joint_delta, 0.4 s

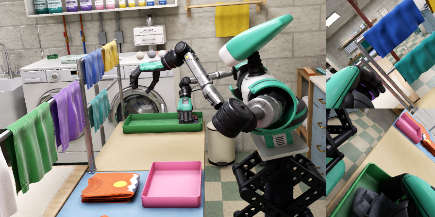R joints 116 99 -111 120 120 -72 -71, 352 -310 21, -1 1 -100, 7 100 1, 66, tips 15 6 124, 21 88 125, 4 87 125, -13 88 121, -27 86 110. L joints 112 59 -62 119 68 -79 47, 526 155 341, 41 -9 -91, -89 19 -42, 33, tips 15 -23 125, 21 -71 126, 4 -71 125, -13 -72 122, -27 -73 109. Torso joints 200. Base. Camera 369 1550 675, 6 -96 -29, -100 -4 -8

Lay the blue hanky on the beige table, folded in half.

R509503523505509477517499t500500500i500501500m500501500r500499500l499504498 L500500500500500500500501t500500500i500500500m500500500r500500500l500500500 B500500500
